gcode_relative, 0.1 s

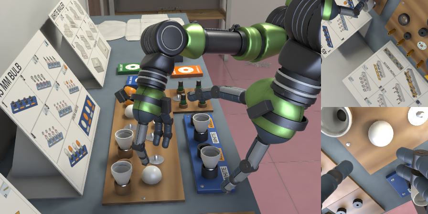R 581 49 99, -3 -4 -100, -49 -87 5, 53, tips 0 -36 145, 12 34 147, -12 34 147. L 483 249 247, 62 -45 -65, -23 69 -69, 126, tips 0 75 145, 12 -74 147, -12 -74 147. Base. Camera 573 780 581, -1 -89 -46, -100 3 -2

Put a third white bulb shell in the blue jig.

T1 G91 G1 X15.6 Y3.4 Z0.5 A0.0 B-0.1 C-0.3 S53.4
